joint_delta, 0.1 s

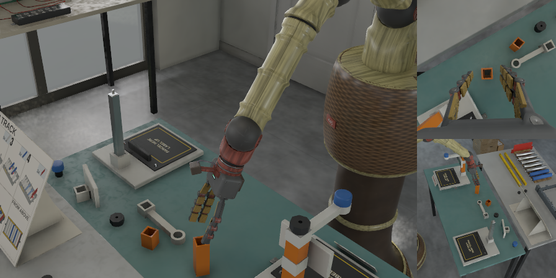R joints -31 53 21 63 -23 27 -129, 748 369 160, 34 0 -94, -2 -100 0, 70. Torso joints 353. Base. Camera 1010 1295 1050, -24 -80 -55, -96 28 1

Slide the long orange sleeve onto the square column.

R501508501496497496502500 B500500500
